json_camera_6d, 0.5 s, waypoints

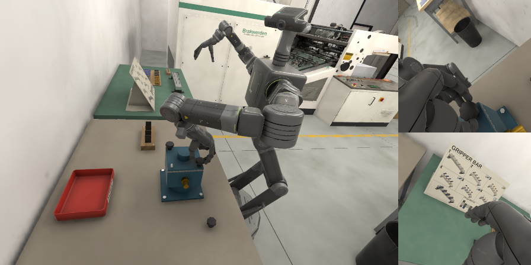R 34 -489 1269, -13 83 54, -99 -12 -5, 96, tips 15 -12 123, 21 106 124, 4 106 125, -13 107 122, -28 104 102. L 4 98 695, -13 83 54, -98 -4 -17, 26, tips 16 -25 125, 24 -67 126, 6 -66 126, -10 -40 66, -22 -39 59. Base. Camera 641, 13 -83 -54
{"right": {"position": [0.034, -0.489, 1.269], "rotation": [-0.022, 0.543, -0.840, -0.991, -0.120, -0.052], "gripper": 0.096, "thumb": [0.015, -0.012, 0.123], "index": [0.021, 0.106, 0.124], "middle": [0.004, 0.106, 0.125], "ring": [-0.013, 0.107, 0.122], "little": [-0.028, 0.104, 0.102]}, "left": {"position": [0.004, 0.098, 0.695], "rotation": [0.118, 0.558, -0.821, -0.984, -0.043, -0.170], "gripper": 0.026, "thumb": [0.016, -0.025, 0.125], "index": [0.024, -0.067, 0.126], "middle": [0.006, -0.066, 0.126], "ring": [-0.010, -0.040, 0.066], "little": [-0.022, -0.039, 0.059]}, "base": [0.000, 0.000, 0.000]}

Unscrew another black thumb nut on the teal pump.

{"right": {"position": [0.034, -0.489, 1.269], "rotation": [-0.023, 0.544, -0.839, -0.991, -0.120, -0.051], "gripper": 0.096, "thumb": [0.015, -0.012, 0.123], "index": [0.021, 0.106, 0.124], "middle": [0.004, 0.106, 0.125], "ring": [-0.013, 0.107, 0.122], "little": [-0.028, 0.104, 0.102]}, "left": {"position": [0.004, 0.099, 0.695], "rotation": [0.476, 0.537, -0.697, -0.870, 0.167, -0.465], "gripper": 0.009, "thumb": [0.017, -0.048, 0.118], "index": [0.023, -0.057, 0.123], "middle": [0.006, -0.056, 0.122], "ring": [-0.010, -0.040, 0.061], "little": [-0.020, -0.039, 0.055]}, "base": [-0.001, -0.001, 0.000]}
